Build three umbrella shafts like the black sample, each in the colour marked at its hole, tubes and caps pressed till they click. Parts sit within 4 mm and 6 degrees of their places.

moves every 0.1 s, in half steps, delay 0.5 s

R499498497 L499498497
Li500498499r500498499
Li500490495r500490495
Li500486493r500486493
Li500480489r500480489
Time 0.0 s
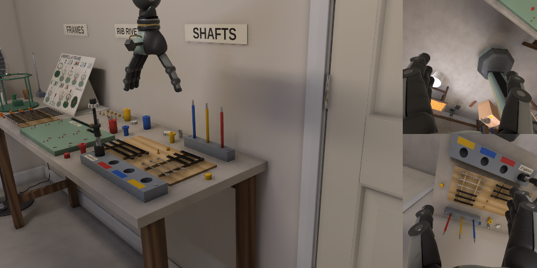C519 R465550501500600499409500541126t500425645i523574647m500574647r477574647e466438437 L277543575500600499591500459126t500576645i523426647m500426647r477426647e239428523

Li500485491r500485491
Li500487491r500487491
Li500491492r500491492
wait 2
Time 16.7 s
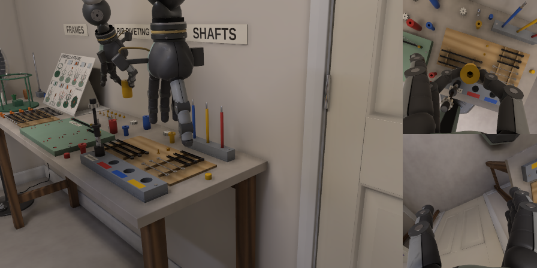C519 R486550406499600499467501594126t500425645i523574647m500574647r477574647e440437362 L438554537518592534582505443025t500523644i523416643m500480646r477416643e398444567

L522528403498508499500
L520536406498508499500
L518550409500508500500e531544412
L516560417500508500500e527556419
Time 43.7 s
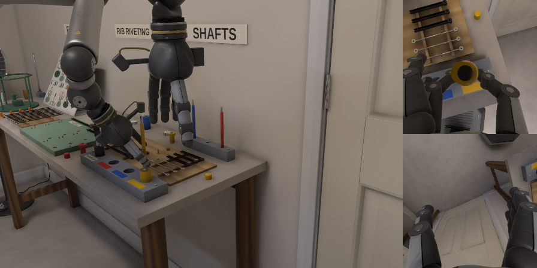C519 R486550406499600499467500594126t500425645i523574647m500574647r477574647e440437362 L457595478549584526538506408014t500518645i523421645m500486646r477423645e425486514

L497416501r500491493e499436506
L497410501i500495496e493408496
L497412501r500497497e488402493
L496412500i500498498e481400489
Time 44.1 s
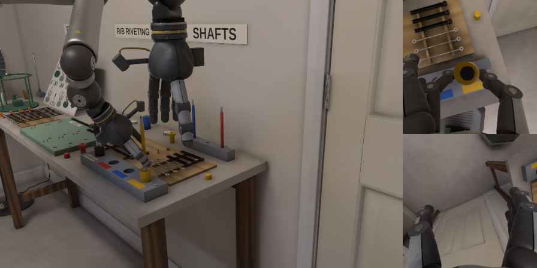C519 R486550406499600499467500594126t500425645i523574647m500574647r477574647e440437362 L457594478549584525538506408023t500522645i523410639m500481646r477410639e425485515

L496416503t500502500m500498500r500498498e479414497
L497434517499498502500t500505500m500494500e481440517
L502454538498496503500t500507500m500493500r500496496e482450531
L506474567498492503500r500497497e482456549
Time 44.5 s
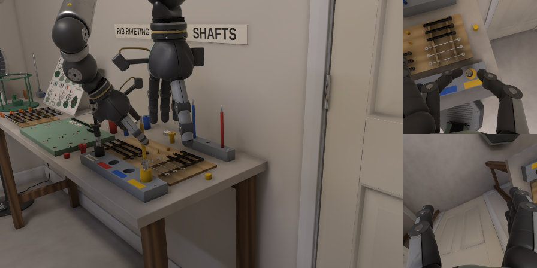C519 R486550406499600499467500594126t500425645i523574647m500574647r477574647e440437362 L457575478549584525538506408024t500522645i523399631m500480646r477399631e424465515

L508488592495490504500r500497497e481472574
L508500605494488506500r500498498e481488595
L508506605494488506500e483510600
L510512606494486506500e480522601
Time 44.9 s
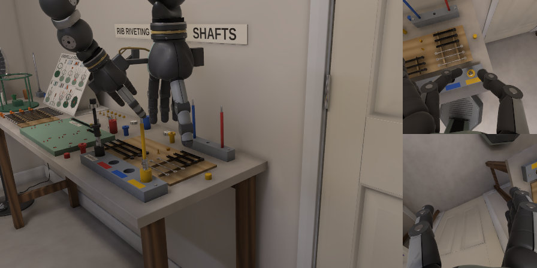C519 R486550405499600499467500594126t500425645i523574647m500574647r477574647e440437362 L457560479548584525538506408027t500523645i523398629m500478646r477400631e421452516

L510516606493484508500
L510522606495484509500
L510524602494484506500
L508528601494484506500
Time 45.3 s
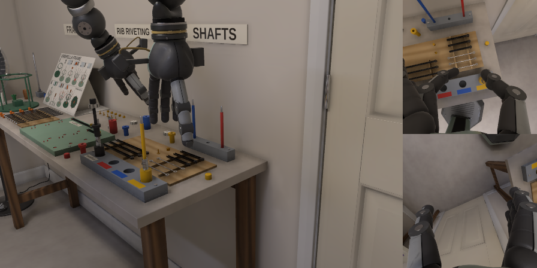C519 R486550406499600499467500594126t500425645i523574647m500574647r477574647e440437362 L459558500543586526546505411038t500529645i523398629m500473646r477400631e415446537

L509532603493484508500e470550579
L510534602493484508500e470560575
L508540601493484508500e472554558
L509546599493484508500e474562550
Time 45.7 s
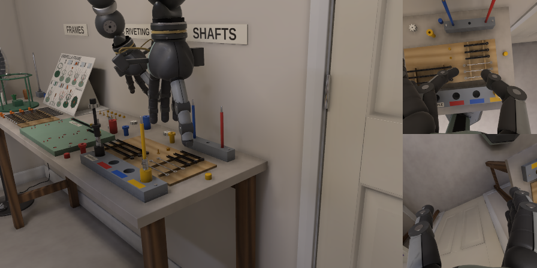C519 R486550406499600499467500594126t500425645i523574647m500574647r477574647e440437362 L462562522535590527555504417038t500529645i523398629m500473646r477400632e410451556

L509548590494486506500e481562538
L509556587495486504500e482564531
L507566582495486504500e492566518
L504576571494486506500
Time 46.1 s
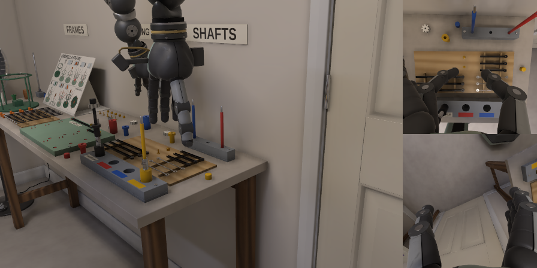C519 R486550406499600499467500594126t500425645i523574647m500574647r477574647e440437362 L464570544526593526565503424038t500529645i523398629m500473646r477400632e403461571

L505578553495490504500
L504568534498492503500
L501550514
L498526503500498500500
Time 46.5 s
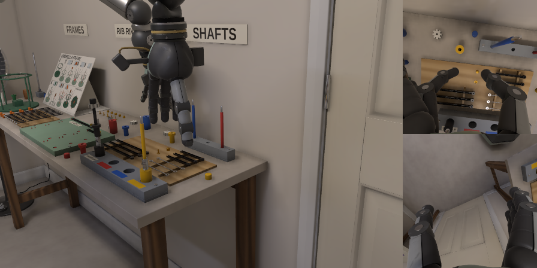C519 R486550406499600499467500594126t500425645i523574647m500574647r477574647e440437362 L466580561519595525571504430038t500529645i523398629m500473646r477400632e399471577

hold
hold
hold
hold
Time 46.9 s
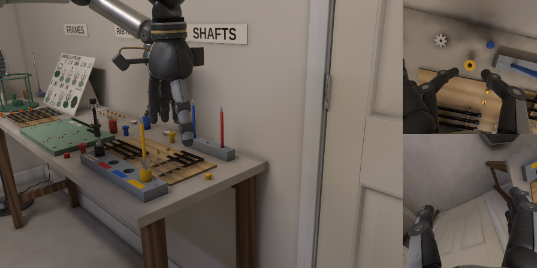C519 R486550406499600499467500594126t500425645i523574647m500574647r477574647e439437362 L467598574512597523577505437038t500529645i523398629m500473646r477400632e401484576

hold
L498498499
L499498497
hold
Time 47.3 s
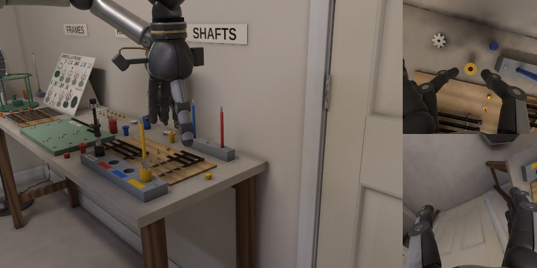C519 R486550406499600499467500594126t500425645i523574647m500574647r477574647e439437362 L467600574512597523577505437038t500529645i523398629m500473646r477400632e401485576

hold
hold
L497512501e499516497
L496524500e499536497
L495534502
